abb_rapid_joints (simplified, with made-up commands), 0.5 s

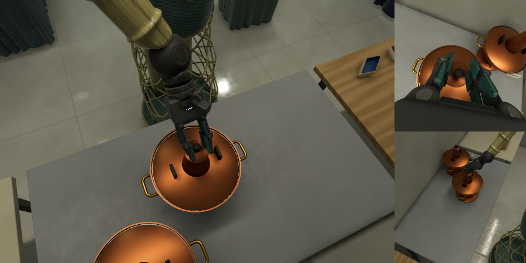R joints 153 23 16 130 -119 -28 -73, 701 -202 319, 61 1 -79, 2 -100 1, 36. Torso joints 685. Base. Camera 906 -309 882, -39 20 -90, 42 91 2
MoveAbsJ [152.6,22.9,16.5,129.7,-119.4,-27.8,-72.9], v10, fine, tool0;
g_MoveTo 35.5;
Set_torso [684.8];
Set_base [0.0,0.0,0.0];

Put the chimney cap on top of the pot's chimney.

MoveAbsJ [156.4,21.4,15.2,130.8,-115.3,-25.6,-75.2], v60, fine, tool0;
g_MoveTo 49.8;
Set_base [0.2,0.0,0.0];
